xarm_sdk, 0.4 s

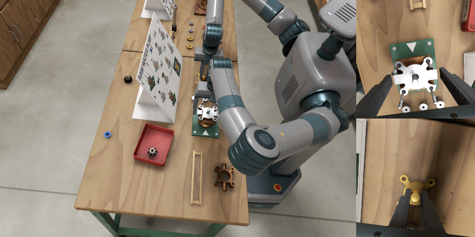R 464 -147 23, 0 0 -100, -100 6 0, 21. L 465 117 84, 0 0 -100, 100 -6 0, 104. Base. Camera 630 733 944, -4 -56 -83, -100 -2 6
right.set_servo_cartesian([464.1, -146.7, 22.8, -179.8, -0.1, -93.5])
right.set_gripper_position(138)
left.set_servo_cartesian([465.1, 117.2, 84.0, 179.9, 0.1, 86.7])
left.set_gripper_position(690)
base.move(0.0, 0.0, 0.0)

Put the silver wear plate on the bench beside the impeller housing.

right.set_servo_cartesian([464.0, -146.6, 22.1, -179.8, -0.2, -93.5])
right.set_gripper_position(1)
left.set_servo_cartesian([465.2, 117.5, 84.0, 180.0, 0.1, 86.7])
left.set_gripper_position(539)
base.move(0.0, -0.2, 0.0)
